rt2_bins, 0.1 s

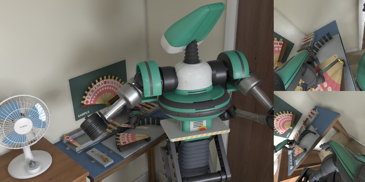R 180 -85 108, -17 96 -23, 85 2 -53, 96, tips 15 -12 123, 21 106 124, 4 106 125, -13 107 122, -28 104 102. L 299 230 76, -1 0 -100, -85 53 1, 9, tips 18 -29 107, 18 -62 109, 6 -44 68, -10 -41 61, -21 -40 55. Base. Camera -1208 464 1015, 89 -15 -42, -19 -98 -6

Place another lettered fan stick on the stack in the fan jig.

0 128 128 128 128 128 128 0 128 128 128 128 128 128 128 128 128 128 128 128 128 128 128 127 128 128 128 128 128 241 128 128 128 128 128 128 128 128 128 128 128 128 128 128 128 128 128 128
